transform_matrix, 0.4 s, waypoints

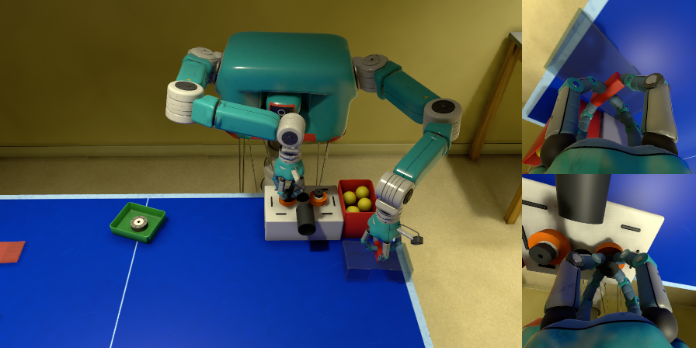R 425 21 884, 1 0 -100, -47 -88 -1, 20, tips 0 -16 122, 17 0 122, 0 17 122, -17 0 122. L 581 264 839, 1 -1 -100, 100 6 1, 49, tips 0 29 122, 14 0 117, 0 -33 122, -9 0 114. Base. Camera 1377 7 1773, -75 -5 -65, -7 100 0
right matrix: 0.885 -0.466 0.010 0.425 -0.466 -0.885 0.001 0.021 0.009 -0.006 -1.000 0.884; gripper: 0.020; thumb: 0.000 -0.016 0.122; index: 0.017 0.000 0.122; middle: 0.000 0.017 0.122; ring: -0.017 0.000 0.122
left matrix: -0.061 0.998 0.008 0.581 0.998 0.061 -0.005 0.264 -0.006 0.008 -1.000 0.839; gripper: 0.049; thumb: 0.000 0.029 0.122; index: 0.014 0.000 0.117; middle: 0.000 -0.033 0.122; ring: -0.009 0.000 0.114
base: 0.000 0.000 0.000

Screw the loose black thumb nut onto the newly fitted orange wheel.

right matrix: 0.196 -0.981 0.009 0.424 -0.981 -0.196 0.000 0.021 0.001 -0.009 -1.000 0.885; gripper: 0.005; thumb: 0.000 0.007 0.106; index: -0.016 0.000 0.098; middle: 0.000 -0.015 0.098; ring: 0.017 0.000 0.097
left matrix: -0.048 0.999 0.013 0.581 0.999 0.048 -0.005 0.263 -0.005 0.013 -1.000 0.839; gripper: 0.034; thumb: 0.000 -0.002 0.106; index: -0.006 -0.012 0.104; middle: -0.007 0.018 0.083; ring: 0.019 0.000 0.077
base: 0.001 0.000 0.000
